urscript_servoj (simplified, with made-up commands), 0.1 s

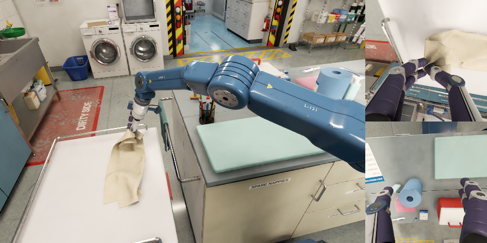R joints 162 0 76 0 -85 -90, 547 -225 423, 0 0 -100, 0 100 0, 126, tips 0 -75 146, 12 74 147, -12 74 147. L joints 126 51 47 -45 -49 -29, 562 752 156, 18 38 -91, -98 7 -17, 0, tips 0 6 146, 12 -6 147, -12 -5 146. Torso joints 783. Camera -136 678 676, 79 -15 -59, -21 -98 -3
right: servoj([2.8240, 0.0000, 1.3288, 0.0002, -1.4785, -1.5707])
right: rq_move(0)
right: set_thumb([0.000, -0.075, 0.146])
right: set_index([0.012, 0.074, 0.147])
right: set_middle([-0.012, 0.074, 0.147])
left: servoj([2.2052, 0.8956, 0.8173, -0.7799, -0.8524, -0.5031])
left: rq_move(255)
left: set_thumb([0.000, 0.006, 0.146])
left: set_index([0.012, -0.006, 0.147])
left: set_middle([-0.012, -0.005, 0.146])
set_torso([0.783])

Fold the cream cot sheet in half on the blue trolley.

right: servoj([2.8238, -0.0008, 1.3282, 0.0006, -1.4794, -1.5705])
left: servoj([2.0970, 0.8685, 0.8043, -0.7004, -0.7003, -0.4898])
left: rq_move(254)
left: set_thumb([0.000, -0.020, 0.130])
left: set_index([0.012, 0.016, 0.136])
left: set_middle([-0.012, 0.012, 0.137])
